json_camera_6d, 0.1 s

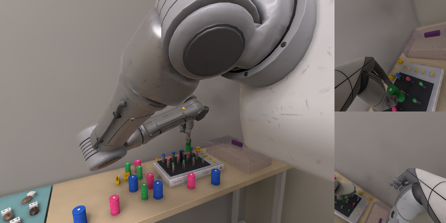R 246 -232 745, 3 98 21, -43 -18 88, 104, tips 9 -10 133, 25 112 135, 7 113 135, -11 113 131. L 94 128 840, 2 98 22, -13 22 -97, 9, tips 16 -33 134, 16 -69 135, 7 -47 69, -11 -45 61. Base. Camera 466, -2 -98 -21
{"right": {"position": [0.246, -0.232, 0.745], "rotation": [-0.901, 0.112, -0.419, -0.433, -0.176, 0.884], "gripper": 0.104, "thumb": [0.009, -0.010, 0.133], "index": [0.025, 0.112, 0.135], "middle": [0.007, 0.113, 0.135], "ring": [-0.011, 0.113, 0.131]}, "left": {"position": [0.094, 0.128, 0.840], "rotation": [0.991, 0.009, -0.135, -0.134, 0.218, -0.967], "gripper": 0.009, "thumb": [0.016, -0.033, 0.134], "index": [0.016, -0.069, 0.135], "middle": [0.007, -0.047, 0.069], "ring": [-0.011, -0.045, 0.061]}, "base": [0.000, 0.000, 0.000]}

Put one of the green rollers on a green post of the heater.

{"right": {"position": [0.246, -0.232, 0.746], "rotation": [-0.901, 0.114, -0.418, -0.433, -0.176, 0.884], "gripper": 0.104, "thumb": [0.009, -0.010, 0.133], "index": [0.025, 0.112, 0.135], "middle": [0.007, 0.113, 0.135], "ring": [-0.011, 0.113, 0.131]}, "left": {"position": [0.115, 0.139, 0.826], "rotation": [0.986, 0.011, -0.164, -0.163, 0.208, -0.964], "gripper": 0.000, "thumb": [0.016, -0.043, 0.131], "index": [0.018, -0.059, 0.132], "middle": [0.007, -0.048, 0.068], "ring": [-0.011, -0.046, 0.060]}, "base": [0.000, 0.000, 0.000]}
